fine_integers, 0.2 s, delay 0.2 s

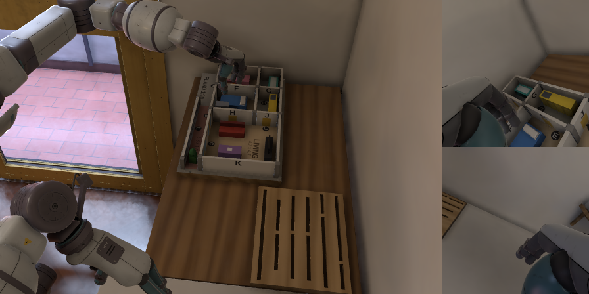R 651 -74 250, 0 0 -100, 100 -5 0, 119, tips 21 -14 152, 30 130 154, 6 130 155. L 582 742 151, 2 4 -100, -28 -96 -4, 50, tips 21 -23 153, 30 -93 155, 6 -93 154. Base. Camera 947 -425 1042, -23 68 -70, 95 33 0
65144,-7434,24961,22747,21591,-4,11900,2129,-1355,15192,2994,12959,15360,574,13027,15451,58160,74159,15066,-30730,4386,-169,5003,2116,-2250,15298,2975,-9266,15458,559,-9321,15430,0,0,0

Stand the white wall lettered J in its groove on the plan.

65125,-7422,24978,22735,21576,-14,11900,2125,-1353,15192,2996,12954,15362,572,13023,15453,50120,74177,17847,-29788,9332,-188,5041,2127,-2254,15300,3017,-9274,15449,563,-9353,15426,-17,13,-1
